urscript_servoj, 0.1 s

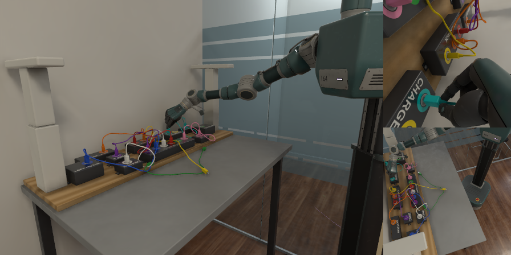R joints 46 48 -17 29 90 -52 -116, 640 -583 97, 46 -37 -80, 63 78 0, 0, tips 13 41 124, 16 56 126, 7 45 63, -10 43 56, -22 42 51. Torso joints 752. Base. Camera 555 720 402, -3 -97 -23, -100 4 -1
servoj([0.7983, 0.8321, -0.2921, 0.5139, 1.5714, -0.9090, -2.0321])
rq_move(255)
set_thumb([0.013, 0.041, 0.124])
set_index([0.016, 0.056, 0.126])
set_middle([0.007, 0.045, 0.063])
set_ring([-0.010, 0.043, 0.056])
set_little([-0.022, 0.042, 0.051])
set_torso([0.752])
set_base([0.000, 0.000, 0.0000])

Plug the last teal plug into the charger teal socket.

servoj([0.8127, 0.8188, -0.2915, 0.4575, 1.5750, -0.9275, -2.0859])
rq_move(254)
set_thumb([0.017, 0.058, 0.118])
set_index([0.020, 0.036, 0.118])
set_little([-0.021, 0.042, 0.051])
set_base([0.000, 0.000, -0.0002])
